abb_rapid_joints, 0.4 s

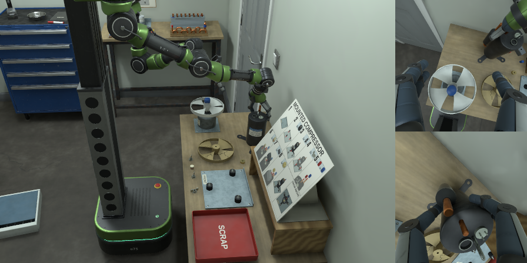R joints -7 51 28 22 -91 48, 731 -117 969, 25 -12 -96, 68 -69 26, 57, tips 0 -39 145, 12 22 144, -12 48 147. L joints -27 0 123 17 -76 117, 519 14 1100, 52 8 -85, 16 -99 0, 120, tips 0 69 146, 12 -68 147, -12 -68 147. Torso joints 771. Base. Camera 271 -1675 2017, 7 81 -59, 100 -8 1
T_ROB_R: MoveAbsJ [-7.4,51.0,28.0,22.2,-90.9,48.3], vmax, fine, tool0;
T_ROB_R: g_MoveTo 57.2;
T_ROB_R: Set_thumb [0.0,-38.8,145.0];
T_ROB_R: Set_index [11.5,22.5,144.5];
T_ROB_R: Set_middle [-11.5,48.4,146.9];
T_ROB_L: MoveAbsJ [-26.9,-0.3,123.0,16.7,-75.8,117.2], vmax, fine, tool0;
T_ROB_L: g_MoveTo 119.7;
T_ROB_L: Set_thumb [0.0,69.1,145.7];
T_ROB_L: Set_index [11.5,-67.7,146.9];
T_ROB_L: Set_middle [-11.5,-67.7,146.9];
Set_torso [771.0];
Set_base [0.0,0.0,0.0];

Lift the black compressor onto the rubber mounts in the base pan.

T_ROB_R: MoveAbsJ [-7.0,49.9,30.3,24.6,-85.0,62.8], vmax, fine, tool0;
T_ROB_R: g_MoveTo 42.0;
T_ROB_R: Set_thumb [0.0,-24.6,142.9];
T_ROB_R: Set_index [11.5,22.8,144.5];
T_ROB_R: Set_middle [-11.5,22.6,143.0];
T_ROB_L: MoveAbsJ [-27.0,-0.4,123.1,16.7,-75.8,117.2], vmax, fine, tool0;
T_ROB_L: Set_thumb [0.0,69.2,145.6];
T_ROB_L: Set_index [11.5,-67.8,146.8];
T_ROB_L: Set_middle [-11.5,-67.8,146.8];
Set_base [0.0,0.1,0.0];
